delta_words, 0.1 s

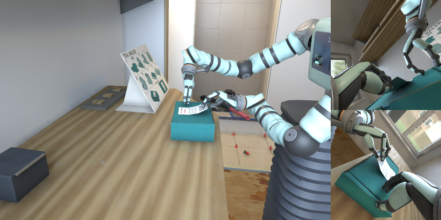R 96 335 1009, -7 100 -1, -19 -2 -98, 30, tips 12 18 104, 18 60 105, 4 60 105. L 153 321 909, -87 50 1, 49 84 26, 0, tips 14 -33 105, 22 -39 105, 4 -45 105. Base. Camera 416, 0 35 94, 100 0 0

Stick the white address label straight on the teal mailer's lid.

R down 4 tipaway 0 open 2t501500500i500504501m500500500 L down 5 tipaway 0t505484494i495508496m500506497 B500500500
